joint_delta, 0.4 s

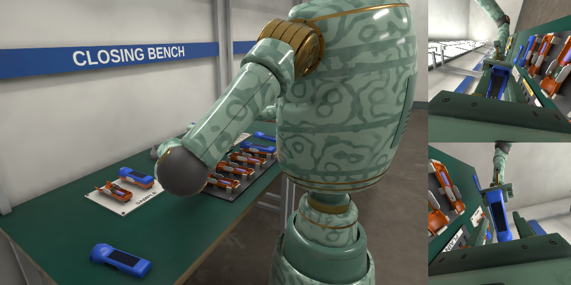R joints 31 30 -51 100 138 -49 16, 403 34 171, 0 100 0, 1 0 100, 56. L joints 28 53 -53 107 163 -54 -1, 369 86 169, -1 -100 0, -2 0 -100, 36. Torso joints 318. Base. Camera -137 771 452, 56 -75 -35, -81 -58 -5

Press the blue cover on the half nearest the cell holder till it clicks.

R476502488542427590506500 L500500500501500500500492 B500500500
